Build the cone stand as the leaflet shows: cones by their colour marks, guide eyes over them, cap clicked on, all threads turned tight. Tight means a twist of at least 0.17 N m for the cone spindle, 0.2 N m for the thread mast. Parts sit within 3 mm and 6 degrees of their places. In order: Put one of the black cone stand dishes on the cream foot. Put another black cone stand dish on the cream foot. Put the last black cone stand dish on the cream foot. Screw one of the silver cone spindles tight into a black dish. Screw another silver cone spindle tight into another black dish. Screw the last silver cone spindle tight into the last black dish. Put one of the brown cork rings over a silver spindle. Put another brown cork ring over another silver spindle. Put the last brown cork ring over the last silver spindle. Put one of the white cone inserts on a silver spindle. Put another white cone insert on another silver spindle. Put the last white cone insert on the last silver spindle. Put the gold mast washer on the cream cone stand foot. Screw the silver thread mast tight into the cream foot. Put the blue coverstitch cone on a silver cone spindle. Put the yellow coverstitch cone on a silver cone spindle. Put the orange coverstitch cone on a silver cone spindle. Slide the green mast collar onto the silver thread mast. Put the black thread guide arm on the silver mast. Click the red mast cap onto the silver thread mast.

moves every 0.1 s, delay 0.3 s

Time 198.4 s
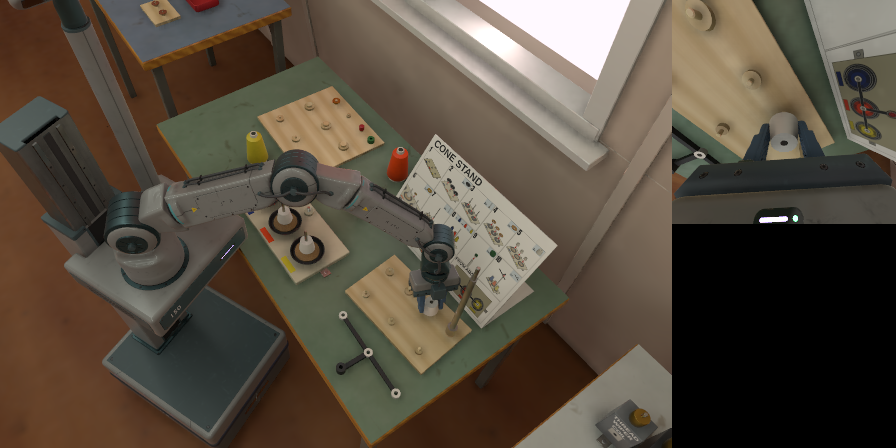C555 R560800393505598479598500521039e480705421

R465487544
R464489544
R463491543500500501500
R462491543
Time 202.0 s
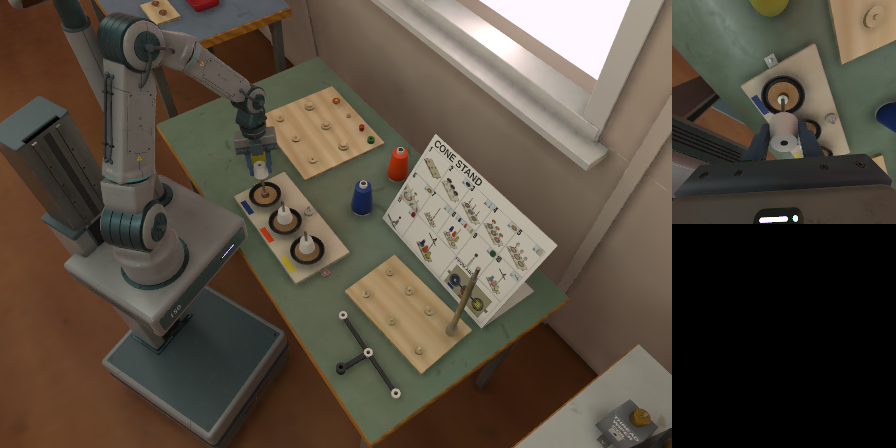C555 R448778485505598479598500521039e403653460

R500530500
R499521500
R500510499
hold
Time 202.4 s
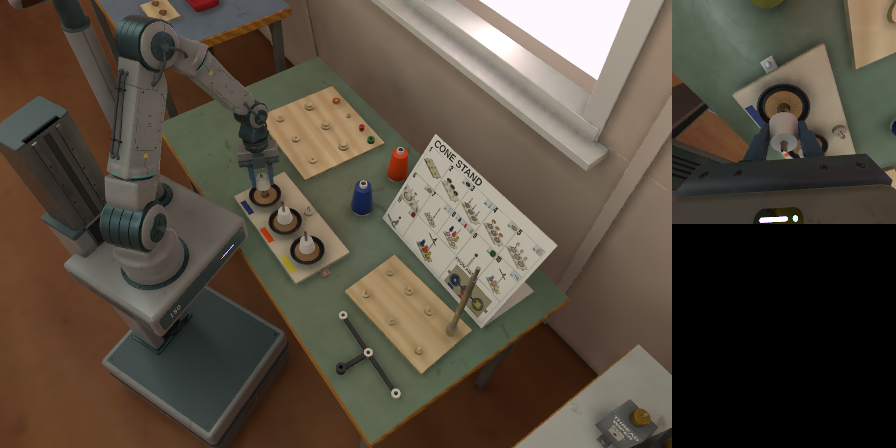C555 R448792485505597478598500521039e407660470

hold
R499500500
R499500500500500500513
R500500500
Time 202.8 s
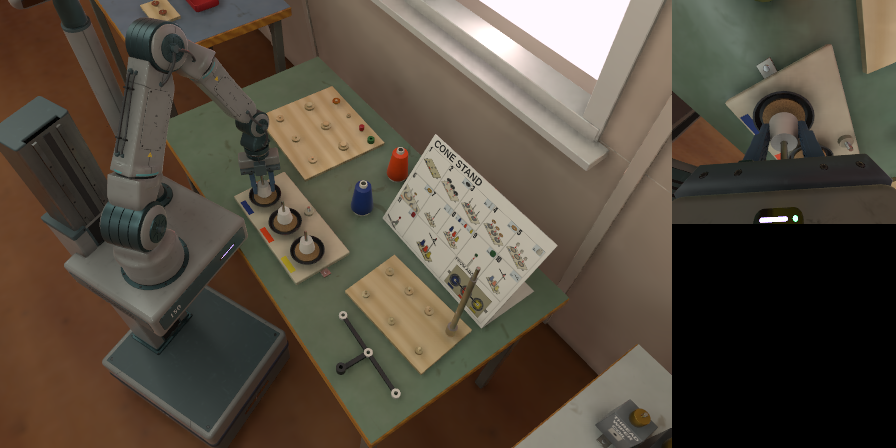C555 R448797485505598479598500521039e409663473

hold
hold
R500498500
R500492500
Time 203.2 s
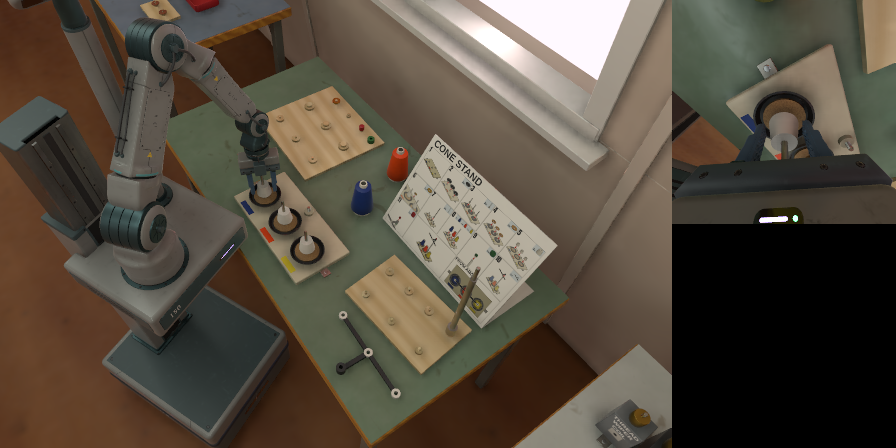C555 R448797485505598479598500521052e409663473

R500485500
R500478501
R502474504502501500500
R509478513504503501500
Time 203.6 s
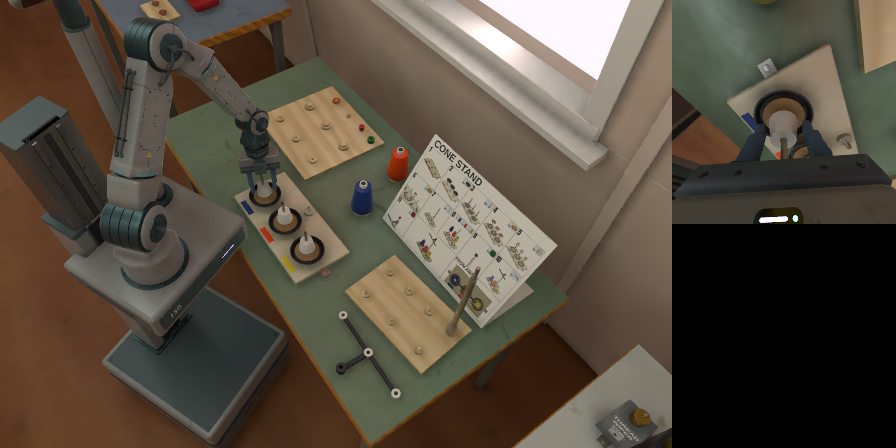C555 R448795485505598479598500521052e409663472

R516485523505505501500
R524492535506507502500
R528496542507508501500
R532499544508509501500
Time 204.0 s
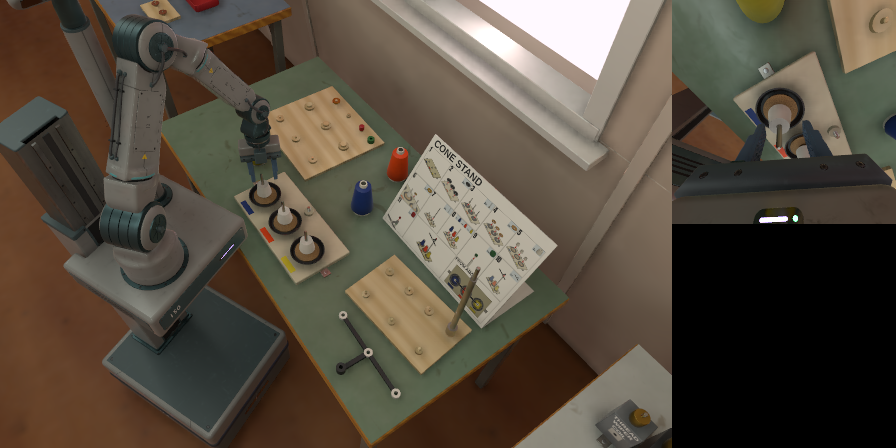C555 R450786489504598482598500518052e407657466

R534500543509509501500
R538501540509508500500
R541501537509508500492
R543501533509509500500
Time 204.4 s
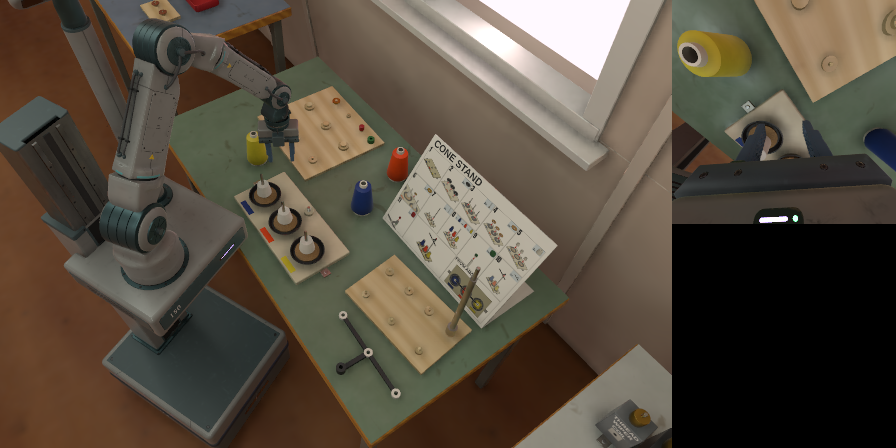C555 R462785506500600492600500506052e414662470

R547501530510509499500
R549501526510508499500
R551500522509508499500
R553500518509509498500
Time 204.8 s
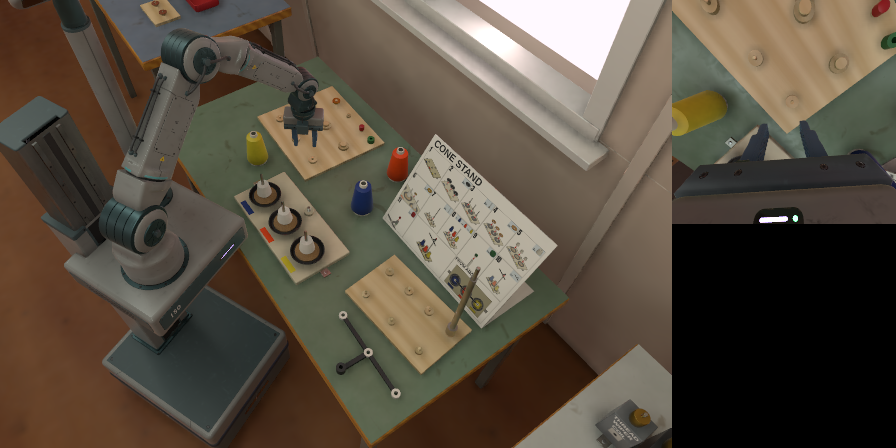C555 R480785521500600504600500494044e425671474

R553501515509509498500
R554501510509509498500
R555500506509509498500
R556500501509509497500
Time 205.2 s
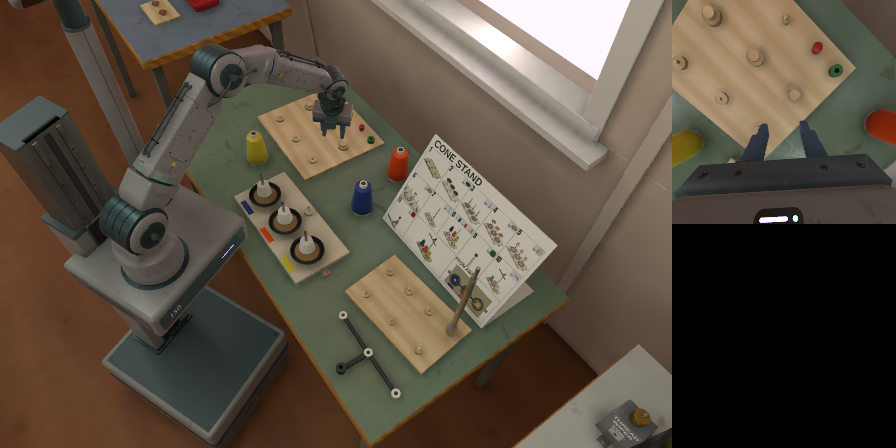C555 R501785530503599517598500482044e437681475

R556500496509509496500
R555501492508508496500
R553503491508508497500
R546507492507508497500
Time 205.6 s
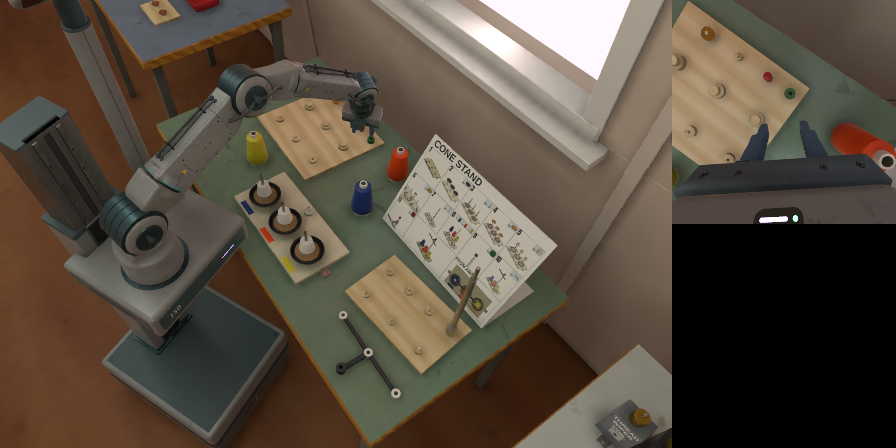C555 R524786532508596528595500470044e450693473

R537509493506507497500
R523510495505504497500
R513511497503503498500
R505507499
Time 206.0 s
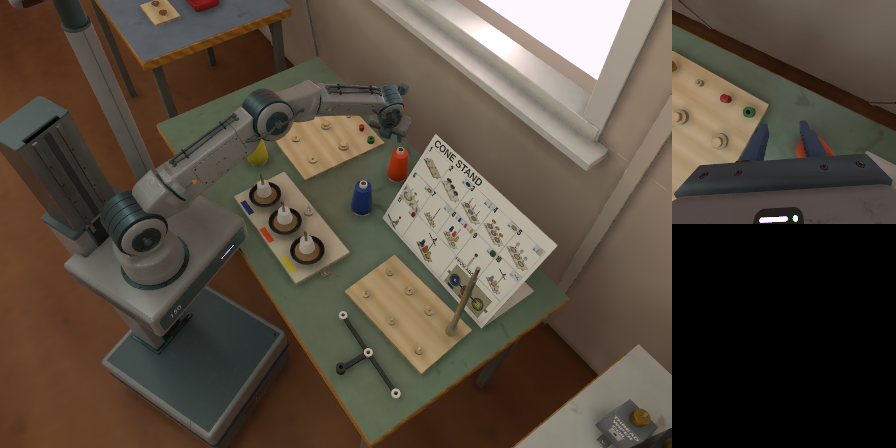C555 R545788529516592536591500459044e461705467

hold
hold
hold
hold
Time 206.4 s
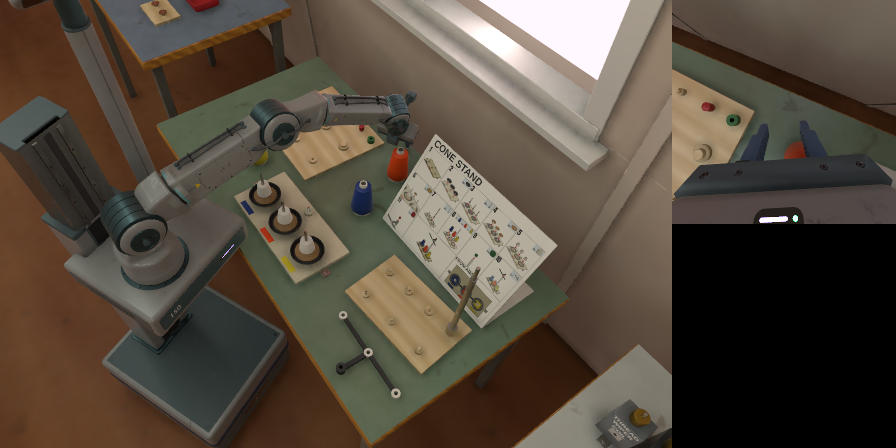C555 R550791528519590539590500456044e465711465

B501500503
B505500514
B510500530
R500501501 B515501545
R499500502 B519501557
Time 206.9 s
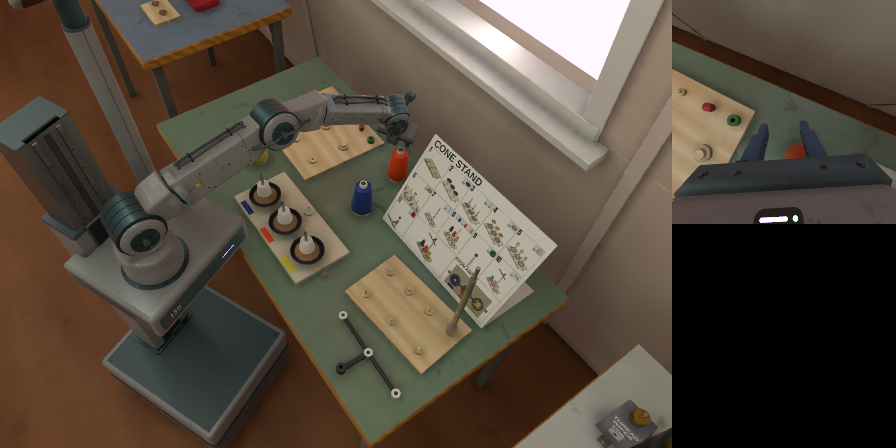C555 R549791530519590539590500457044e465711466

B523501565
R499500500 B525502570
B526502573
B525502571
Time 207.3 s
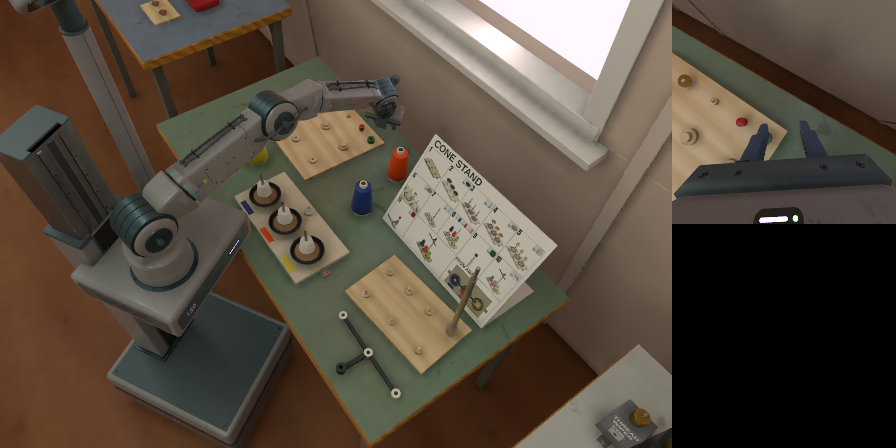C555 R538791550513590541595500470044e463712473

B523501565
B520501558
B517501549
B512501537
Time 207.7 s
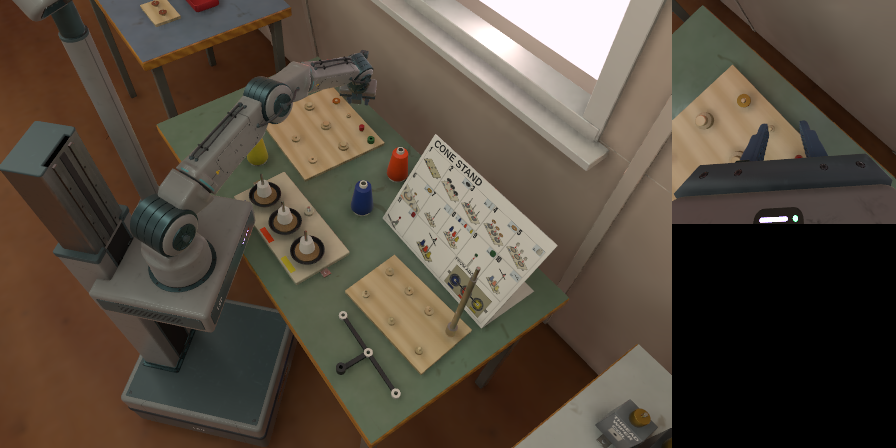C555 R516791577504590543600500491044e459711486

R501499499 B507500520
R502499499
R502499499
R501500499
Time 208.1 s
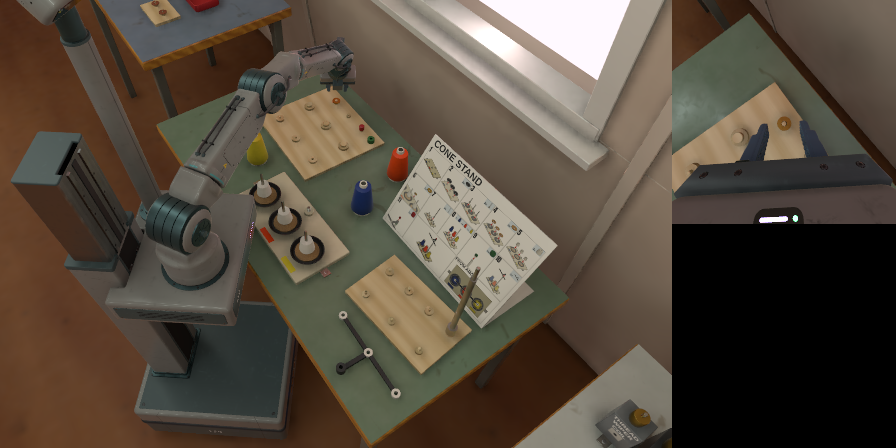C555 R500791591499590543600500503044e455711494

hold
hold
hold
R499507500 B500500500
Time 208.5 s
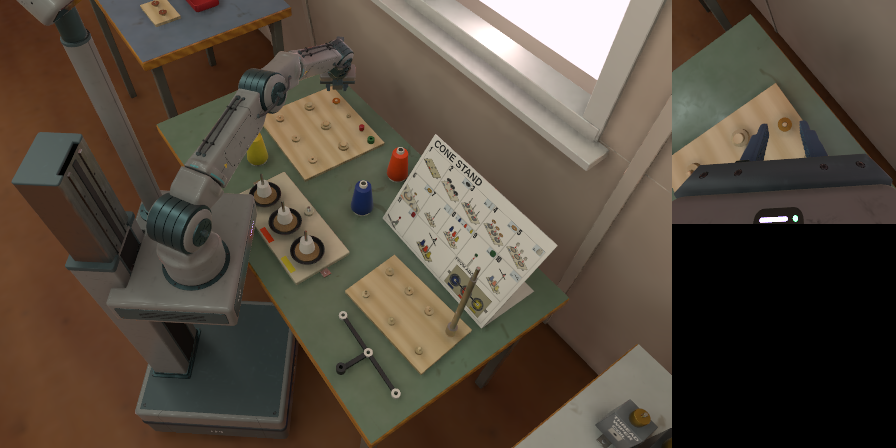C555 R501791590499590543600500504044e456711495

R498515501
R497519501
R498516501
R499509500
R500503500
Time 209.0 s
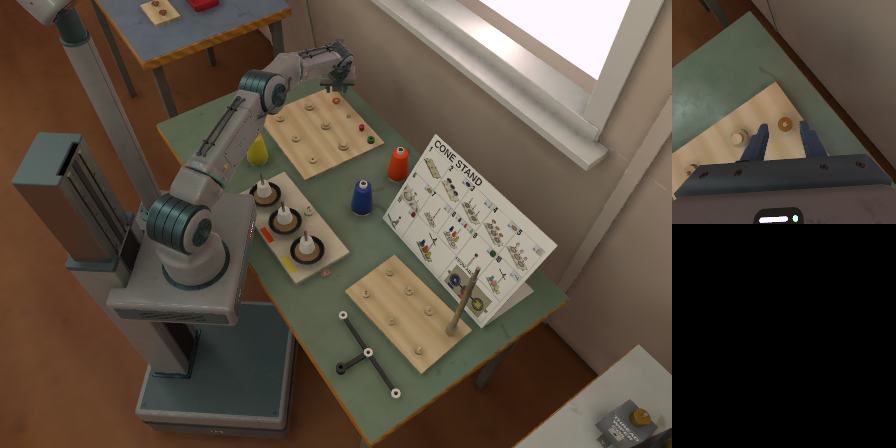C555 R501794590499590543600500504044e456713495

hold
hold
hold
hold
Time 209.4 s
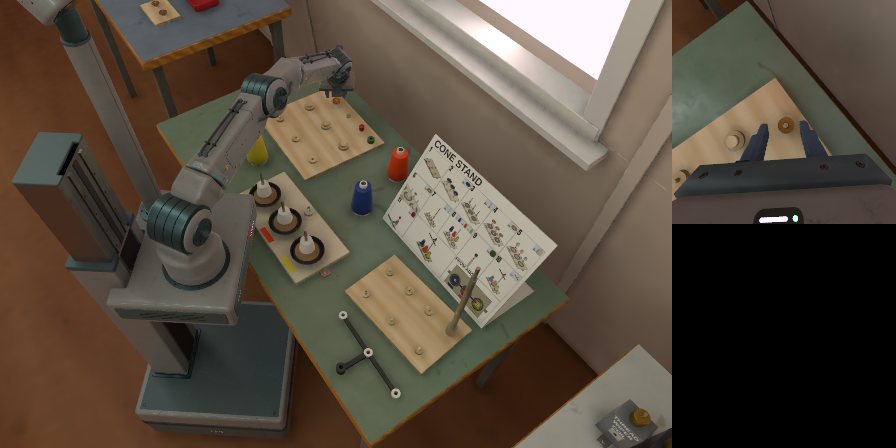C555 R500799591499590543600500504044e456716496

R501504501
R502509502
R502515501
R501517500
R501514500
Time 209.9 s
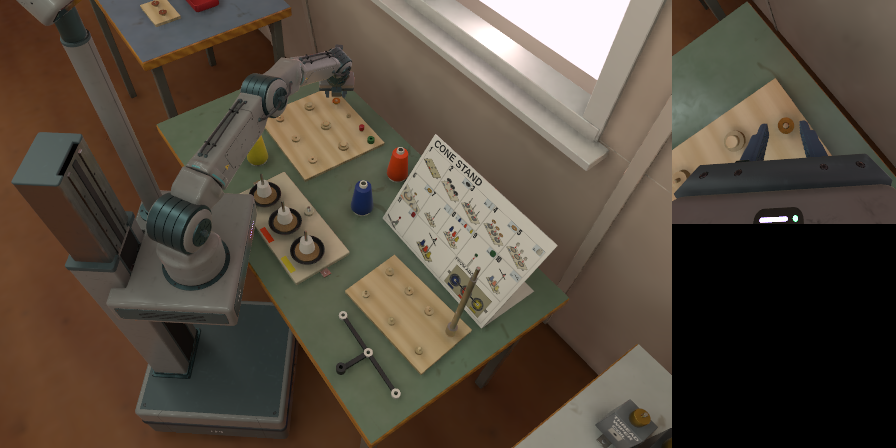C555 R500799591499590543600500504044e456717496

R501511500
R500505500
hold
hold
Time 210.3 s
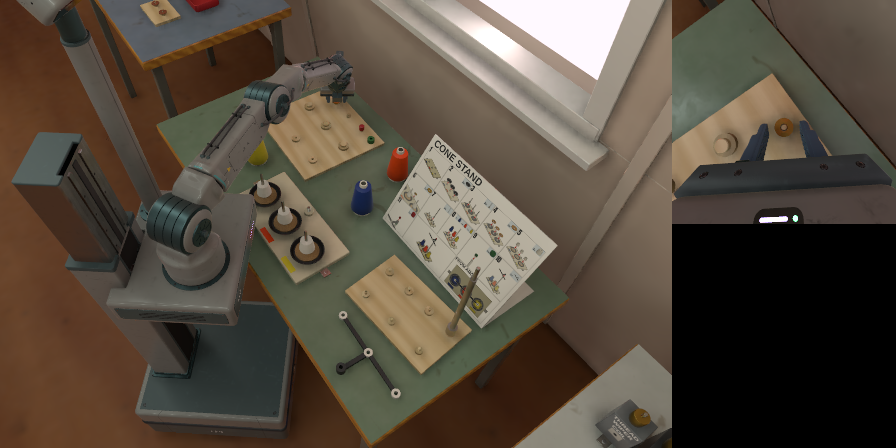C555 R501806591499590543600500504044e457722496

hold
R500500500500500500477
hold
hold
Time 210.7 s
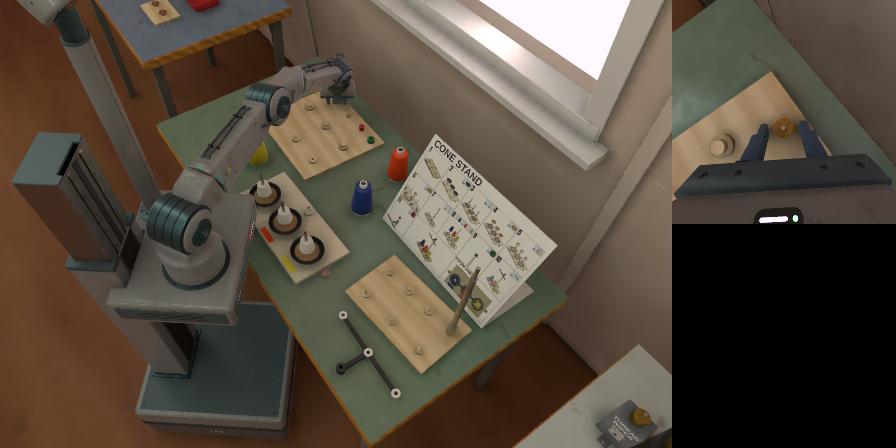C555 R501807591499590543600500504044e457723496

hold
hold
R500500499500500500493
hold
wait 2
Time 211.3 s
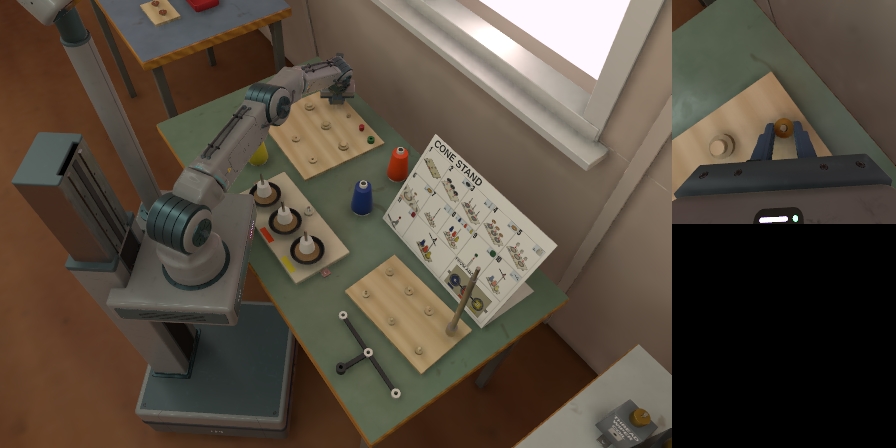C555 R501807591499590543600500504026e457723496

R500493500500499500500
R500486498500498500500
R499482491500495500504
R497484481500491500500
R494486467500487500500
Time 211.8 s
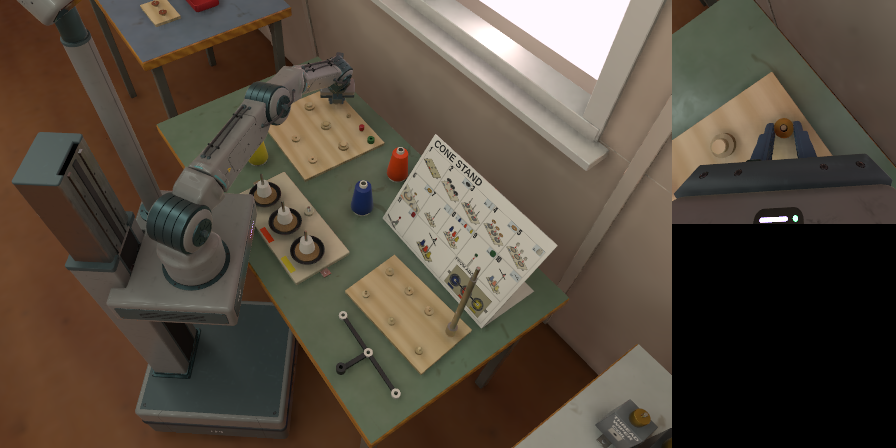C555 R501805591498590543600500505026e457723496

R491489457500483500500
R491491452500481500500
R491494451500481500500
R491495450500481500500
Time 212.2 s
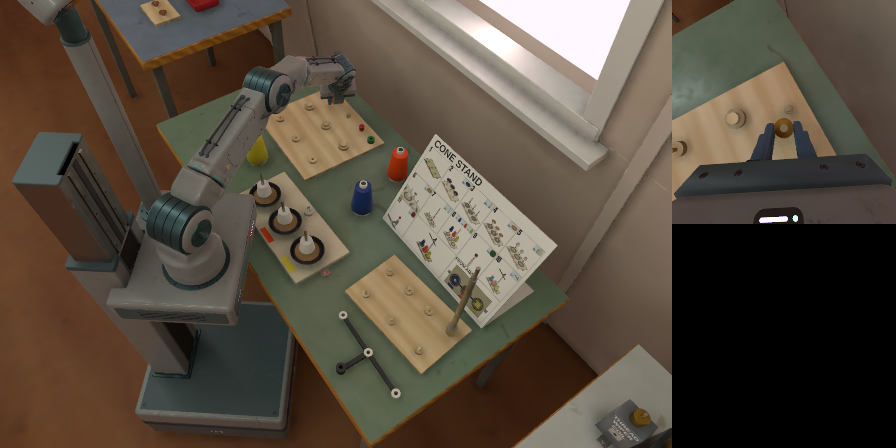C555 R499799581492590543598499519026e459709492

R491496450499481500500
R492497450499481501500
R492498450500481501500
R492497449500481500500
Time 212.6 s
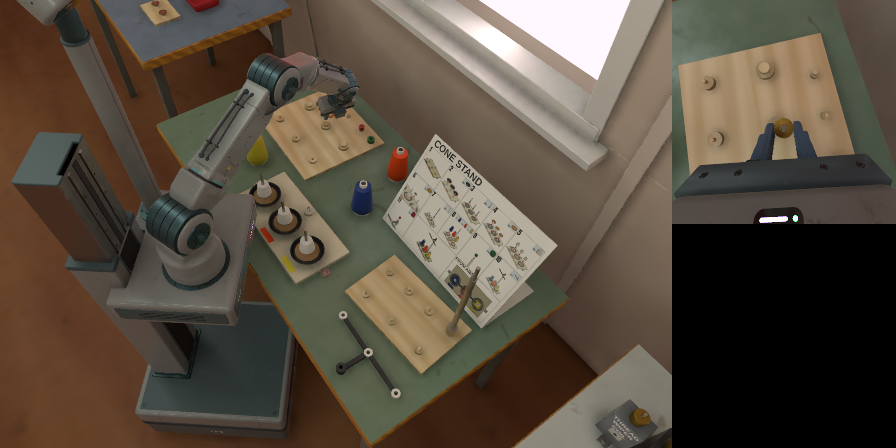C555 R495797560481590539589499545026e465692481

R492497449499481500500
R492497449499481500500
R493498449500481501500
R494498449500482500500
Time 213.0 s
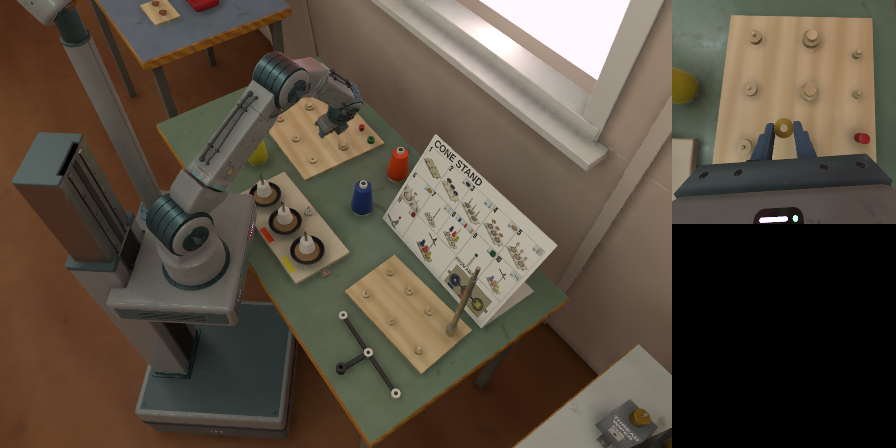C555 R492796539471590532574499568026e470683470

R493498449499482500500
R493498449499481500500
R493498449499481500500
R493498449499481500500
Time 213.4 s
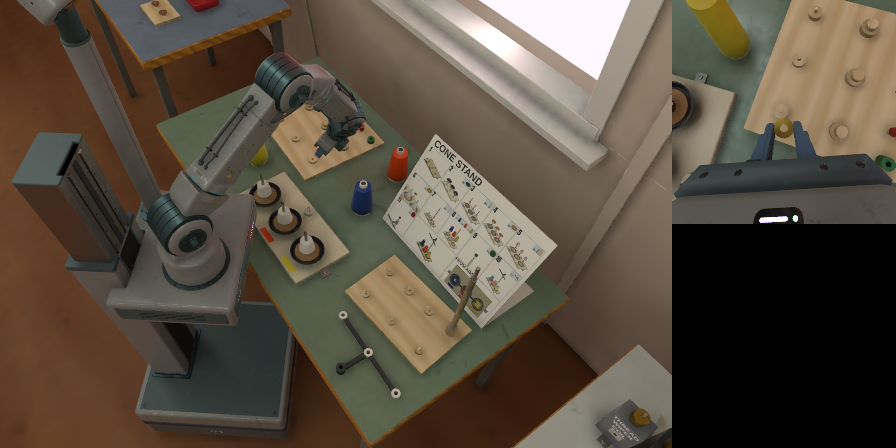C555 R488795518464590523553499585026e474676459

R493499449500481500500
R494501449500482500500
R494502450499482500500
R495504457499484500500
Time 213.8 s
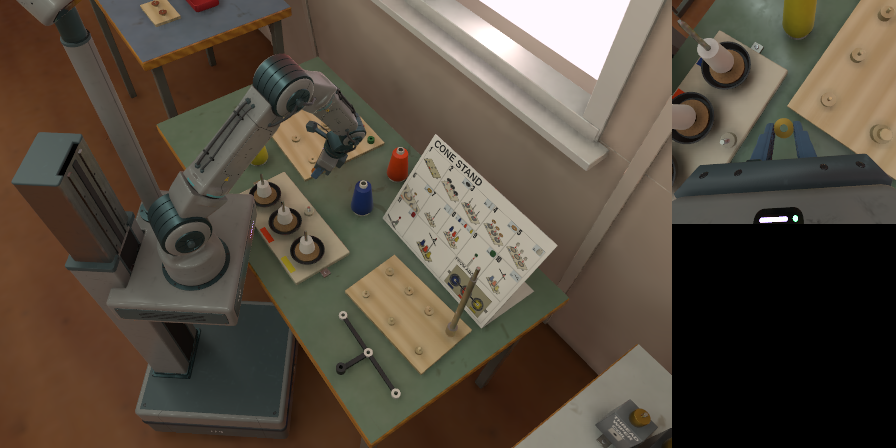C555 R485794494459590511524499597026e475669448

R496507465499487500500
R498509477499491500500
R498509487499494500500
R499506495500497500500
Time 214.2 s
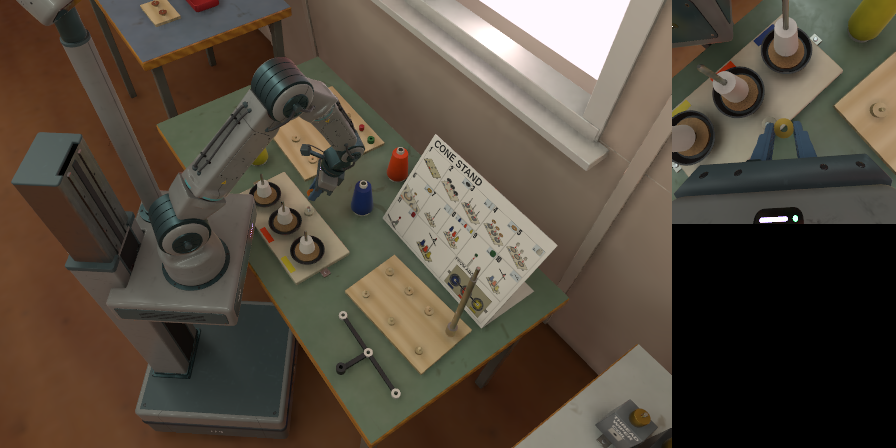C555 R483795477457590502504500600026e475667443

hold
hold
R500500500500500500500
hold
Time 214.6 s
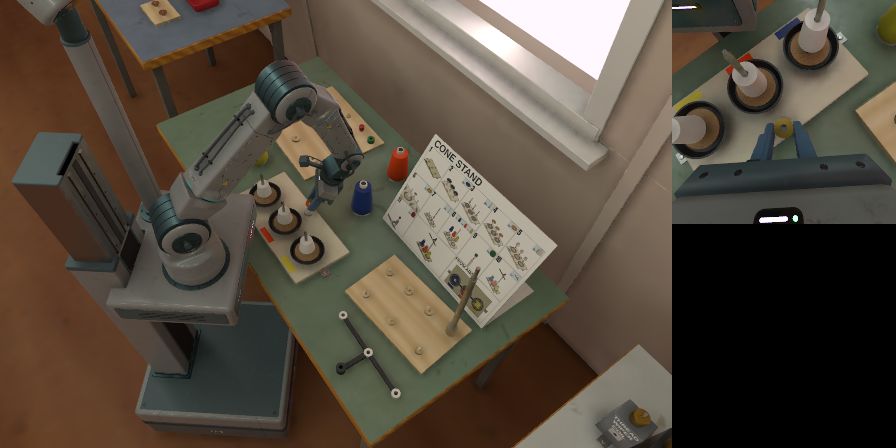C555 R482798472457590498496500600026e476668442

R500501500
R499503500
R498504500
R497504500
R497504500
R498505499
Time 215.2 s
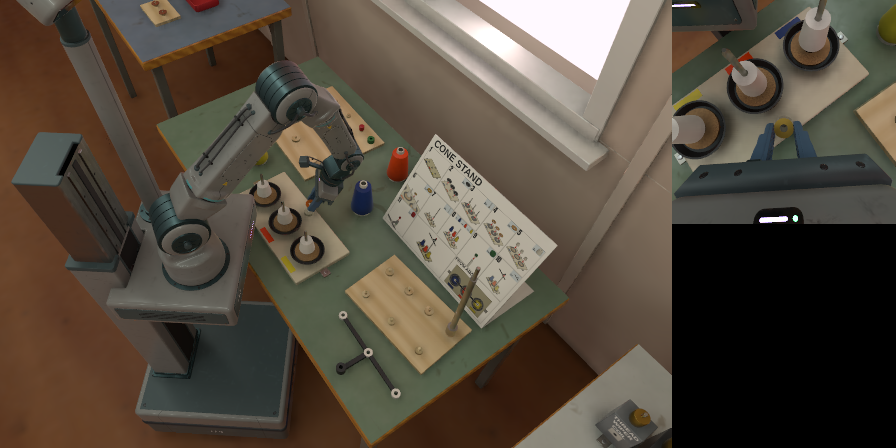C555 R482799472457590498496500600026e477669443

R499505499
R500505500
R500505500
R500506500
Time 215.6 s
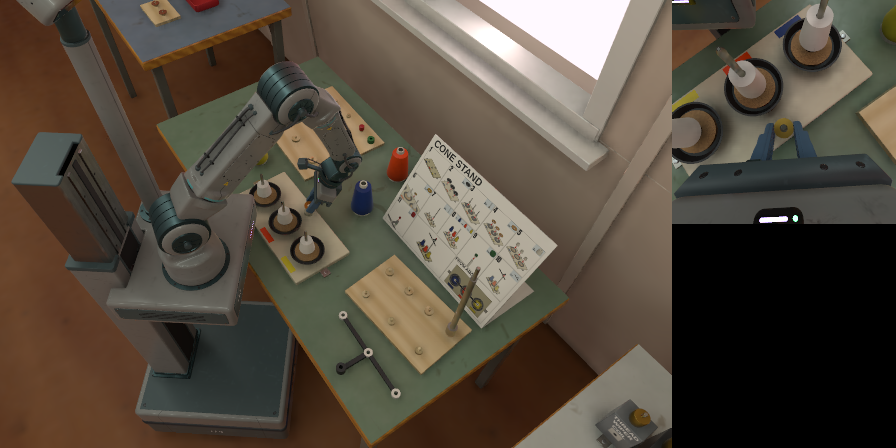C555 R481800472457590498496500600026e478669443

R500506500
R500505500
R500505500
R500505500
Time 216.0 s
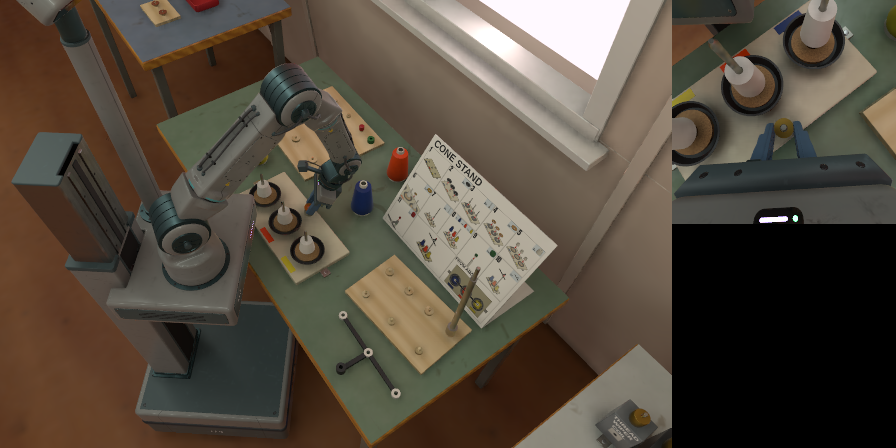C555 R481803472457590498496500600026e479671444

hold
R500500500
hold
hold
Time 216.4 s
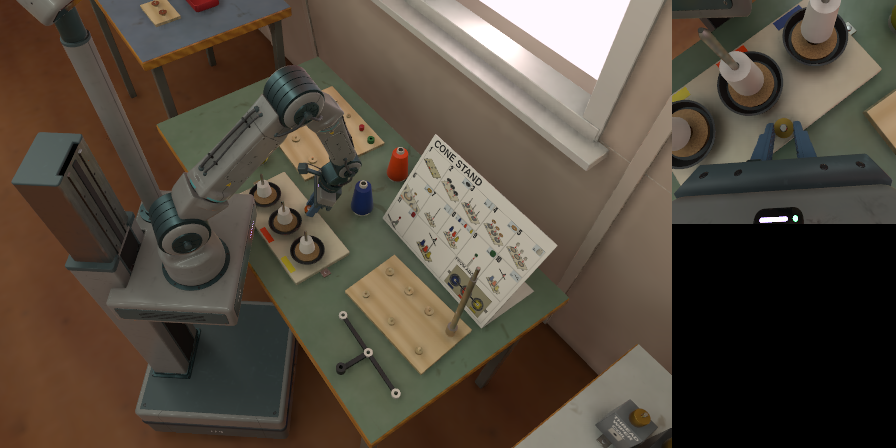C555 R481805472457590498496500600026e480672444

hold
hold
hold
R500500500500500500512
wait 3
R500498500
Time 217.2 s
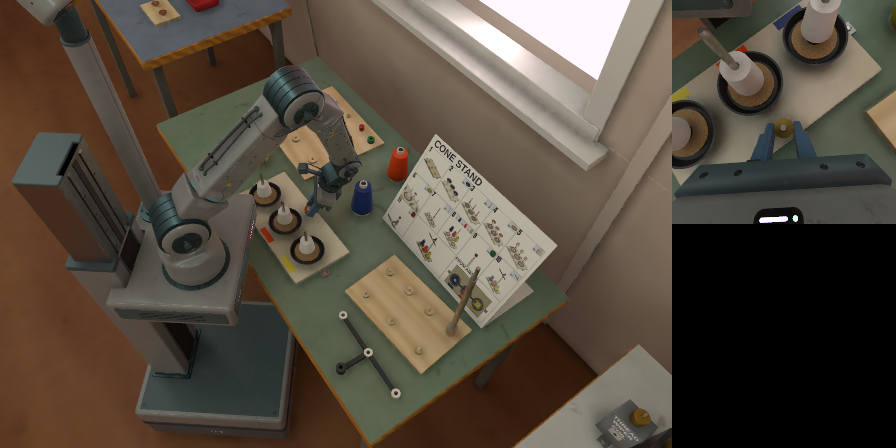C555 R481805472457590498496500600038e480672444

R500491500
R501483498500499500500
R506474493500494499500
R512468486500489498500
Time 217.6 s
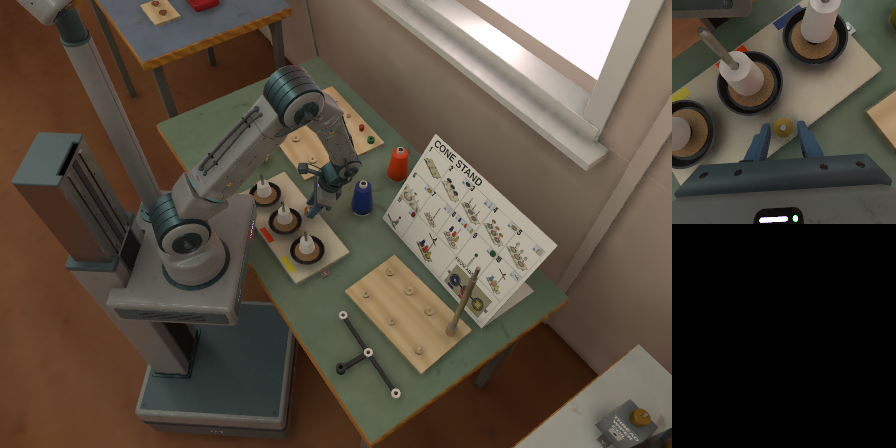C555 R481804472457590498496500600038e480672444

R520467478500485496500
R526469472501483496500
R529472469501482496500
R530474468501481496500
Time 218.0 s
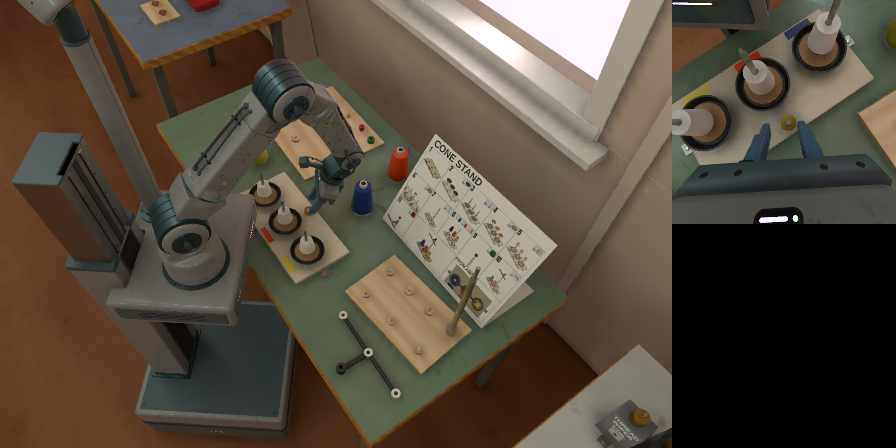C555 R483794469459591495488500599038e474666441

R530475468501481496500
R530475468501481496500
R531475468502481496500
R531476468502481497496
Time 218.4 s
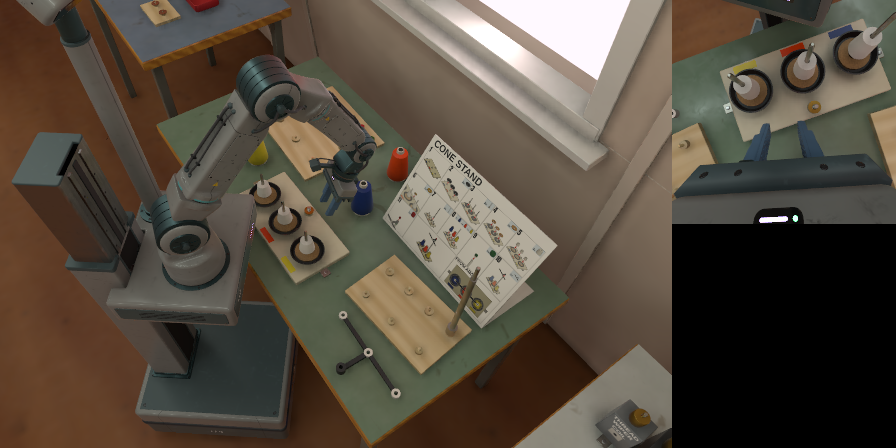C555 R495782457467593487462500593038e469659433

R531476468502482497500
R531476469502482497500
R530475469503481496500
R530476469503481497500
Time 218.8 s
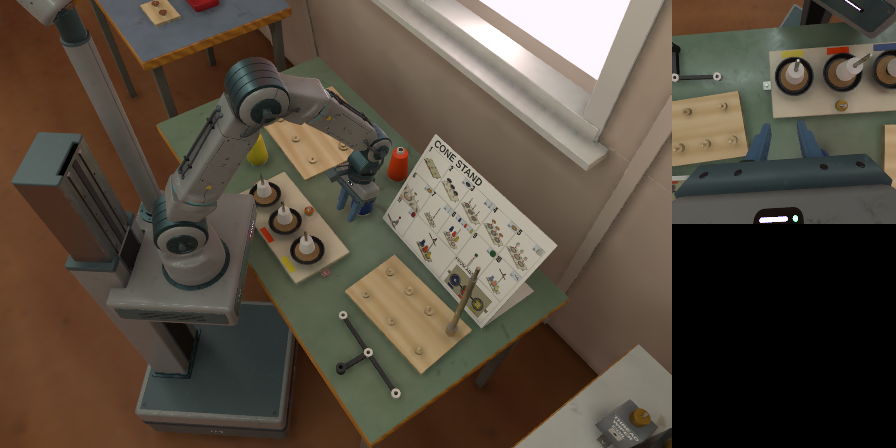C555 R508772443476595482438500579034e465654426

R531476469503482497500
R531476469503482497500
R530475469503481498500
R530475469504481498500
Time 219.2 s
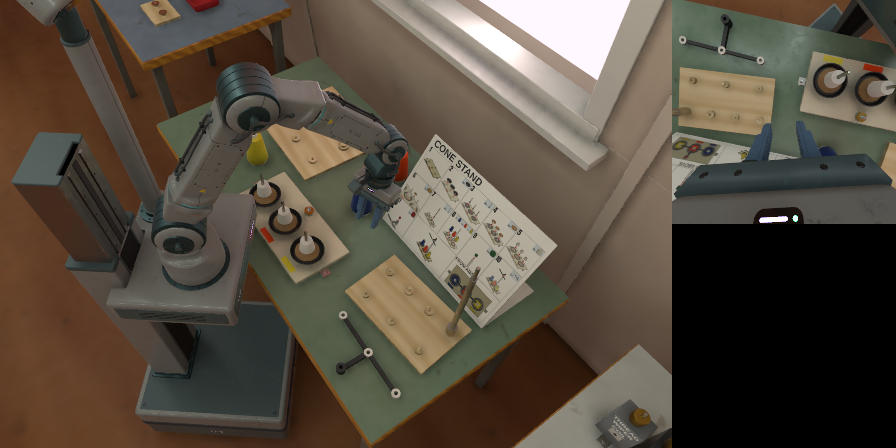C555 R523760429486597480417500556034e462651417

R531476470504481498500
R530476470504482498500
R530476470504482499500
R530475470504481499500
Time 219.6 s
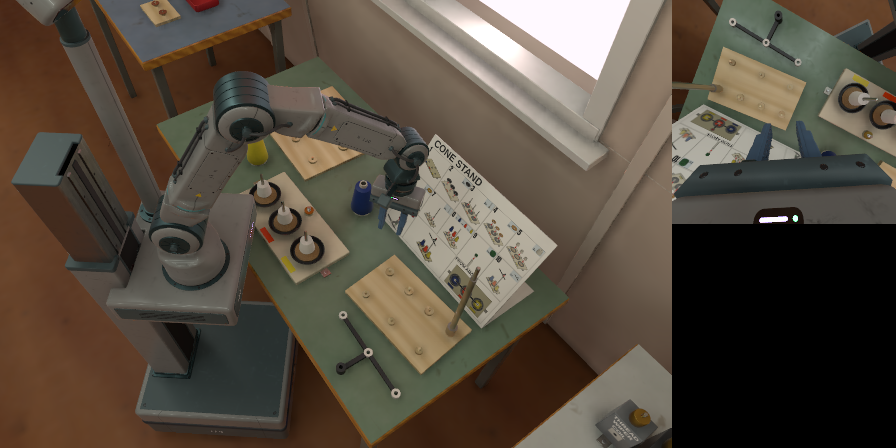C555 R534751417493598483406500535034e462651412

R530475470504481499500
R529476470504481500500
R529476470504482500500
R530477470504482500500
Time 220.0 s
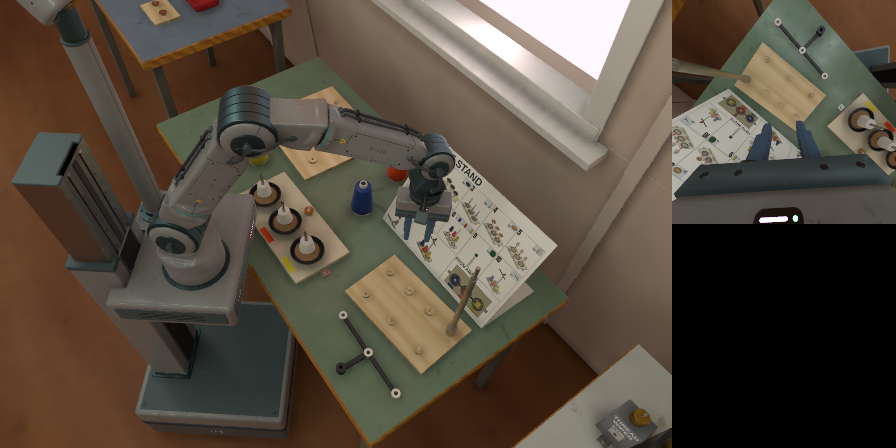C555 R547740405499599488400500509034e465653405

R530477469504481500500
R529480469504482500500
R526484472503484501500
R522490477503487501500
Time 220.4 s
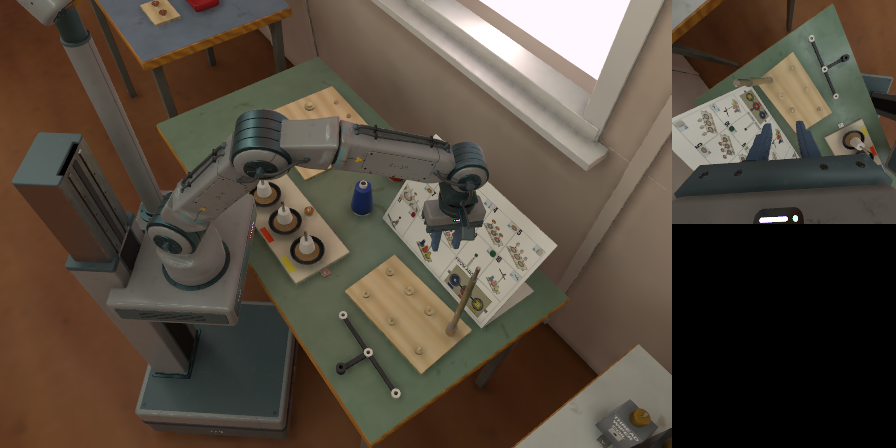C555 R561729390501600494402500478034e474661395

R515498485502491500500
R508504491501494500500
R503503497
hold
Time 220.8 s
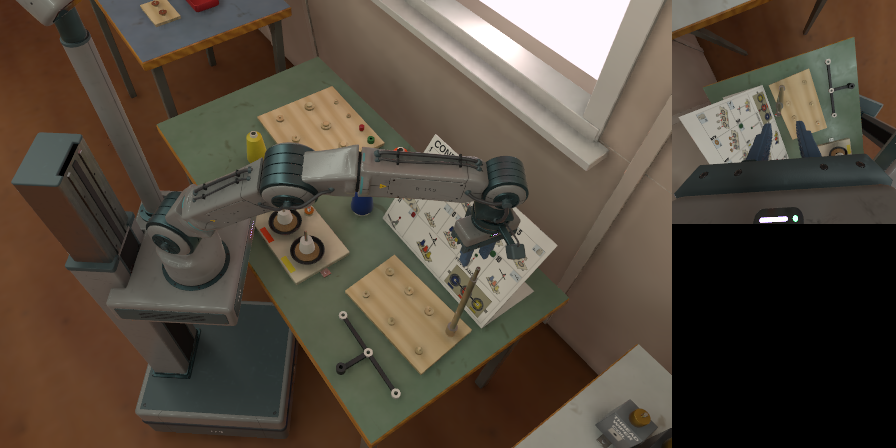C555 R571723381500600499409500459034e483671390

hold
R500500500
R500502500
R500508500
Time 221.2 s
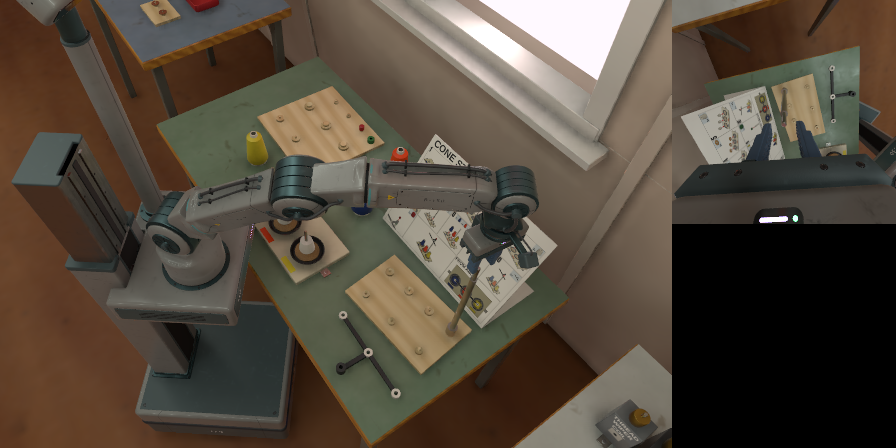C555 R573724378500600500411500454034e486675389

R499516501
R499528501
R499537501
R500539501
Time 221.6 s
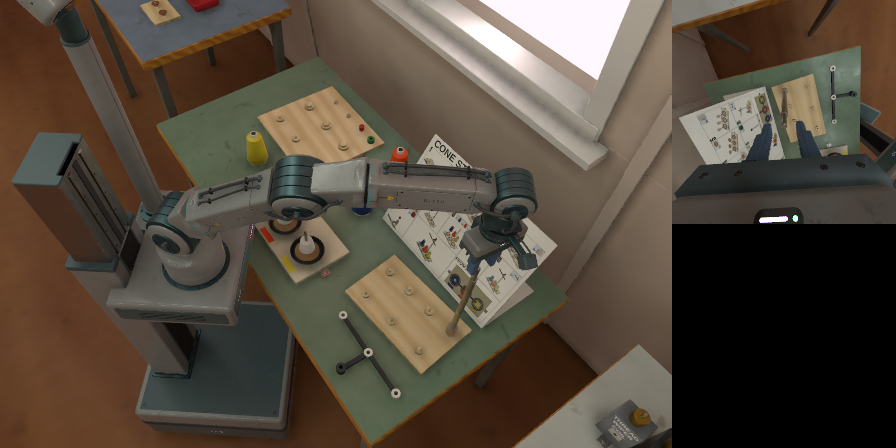C555 R573727378500600500411500454034e485674389

R500535501
R500527500
R500518500
R500508500
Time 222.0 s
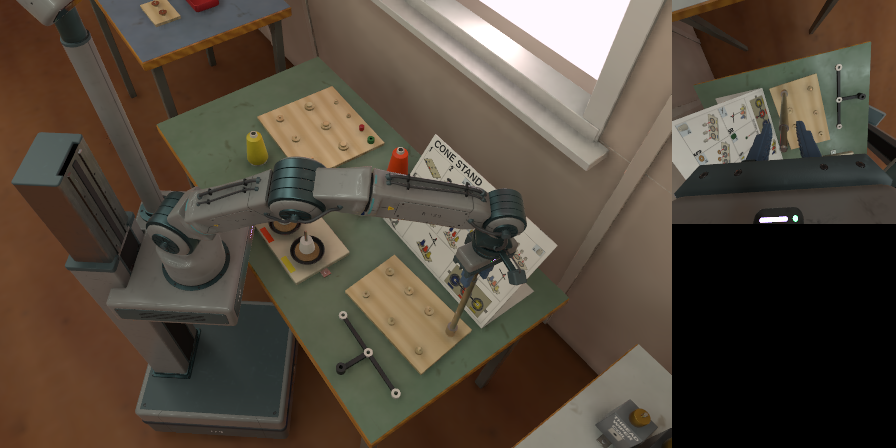C555 R573741379500600500411500454034e485674387

hold
hold
R500499500500500500466
hold
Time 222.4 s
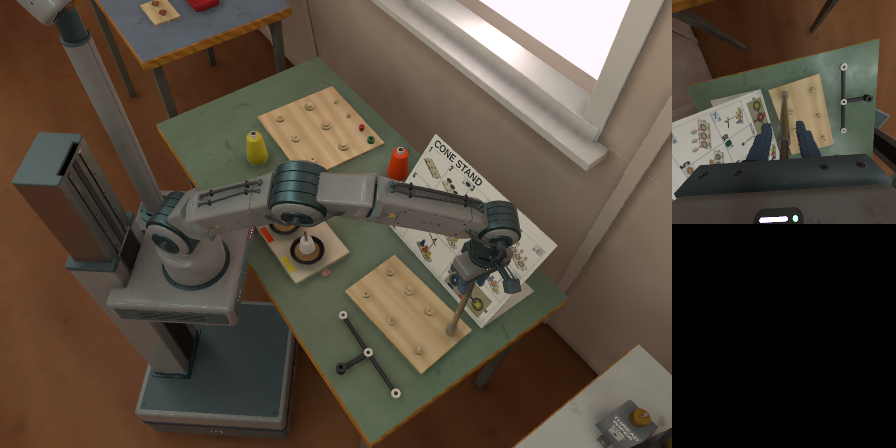C555 R573748379500600500411500454034e486675387

R500500500
hold
hold
hold
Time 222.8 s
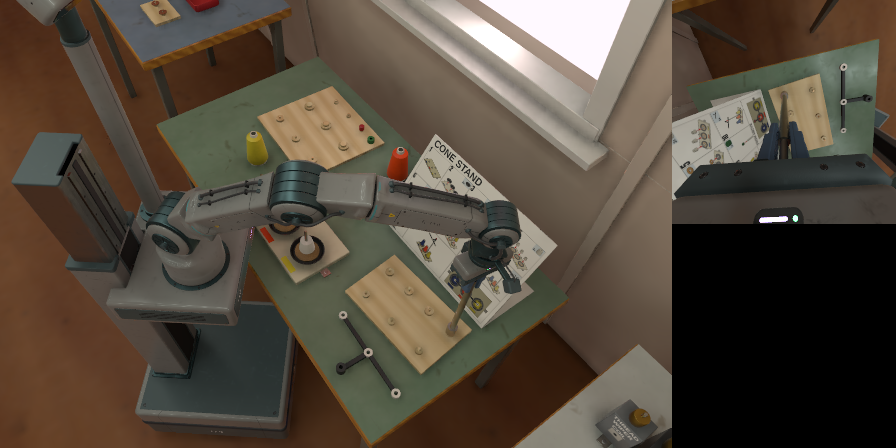C555 R573748379500600500411500454015e486675387

R500492500500497500500
R499484501500494500500
R495476504500493499500
R489474510500493499500
R478479523501492500500
R468486533500492500500
R462491539500492500500
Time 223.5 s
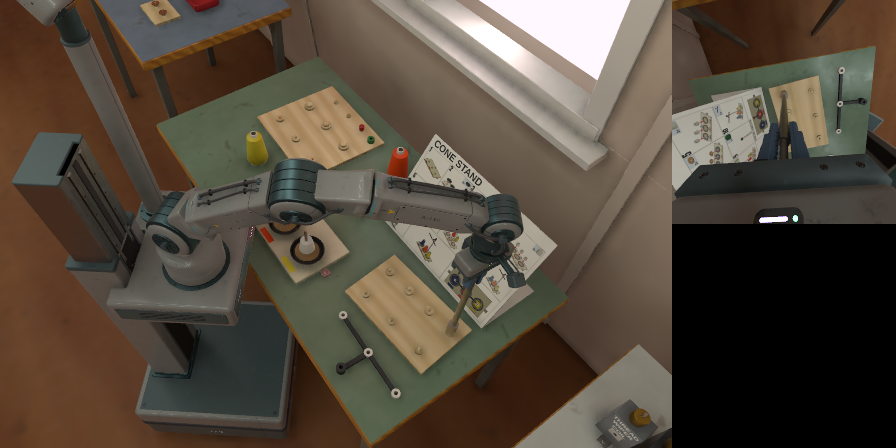C555 R572742379500600499414500448015e484673387

R460493541500491501500
R460496540500491501500
R460498541500491500500
R460498541500491500500
